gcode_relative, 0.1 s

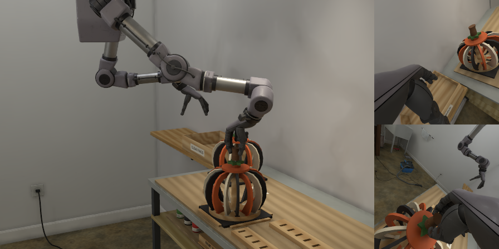R 494 -343 249, 1 1 -100, -59 81 0, 26, tips 15 26 125, 22 68 125, 5 67 126, -11 40 66, -27 38 59. L 372 324 259, 0 0 -100, -100 0 0, 96, tips 15 12 123, 26 -105 124, 5 -106 125, -16 -106 122, -40 -102 103. Base. Camera 280 -1943 697, 2 98 -21, 100 -3 0

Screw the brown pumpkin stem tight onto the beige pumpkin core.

T1 G91 G1 X-0.1 Y-0.4 Z-0.6 A-0.1 B-0.1 C4.3 S7.9
T1 M100 (thumb) 0.0 2.4 0.0
